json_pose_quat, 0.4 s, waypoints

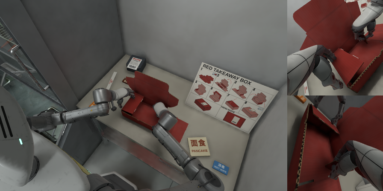R 638 -73 832, 30 1 -95, 54 82 18, 0, tips 17 33 121, 21 47 120, 7 50 66, -11 47 60. L 578 128 885, 16 -6 -99, -95 25 -17, 78, tips 11 -2 134, 25 -98 135, 7 -94 134, -11 -96 131. Base. Camera 120 -300 1827, 48 32 -82, 53 -85 -2
{"right": {"position": [0.638, -0.073, 0.832], "rotation": [0.144, 0.292, 0.944, 0.050], "gripper": 0.000, "thumb": [0.017, 0.033, 0.121], "index": [0.021, 0.047, 0.120], "middle": [0.007, 0.050, 0.066], "ring": [-0.011, 0.047, 0.060]}, "left": {"position": [0.578, 0.128, 0.885], "rotation": [0.045, -0.607, 0.790, -0.070], "gripper": 0.078, "thumb": [0.011, -0.002, 0.134], "index": [0.025, -0.098, 0.135], "middle": [0.007, -0.094, 0.134], "ring": [-0.011, -0.096, 0.131]}, "base": [0.000, 0.000, 0.000]}

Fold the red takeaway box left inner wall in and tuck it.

{"right": {"position": [0.635, -0.072, 0.819], "rotation": [0.139, 0.293, 0.945, 0.051], "thumb": [0.019, 0.057, 0.112], "index": [0.025, 0.029, 0.106], "middle": [0.007, 0.048, 0.069], "ring": [-0.011, 0.046, 0.060]}, "left": {"position": [0.589, 0.126, 0.880], "rotation": [0.042, -0.605, 0.792, -0.074], "gripper": 0.061, "thumb": [0.012, -0.011, 0.134], "index": [0.025, -0.088, 0.135], "middle": [0.006, -0.088, 0.135], "ring": [-0.011, -0.089, 0.131]}, "base": [0.000, 0.000, 0.001]}
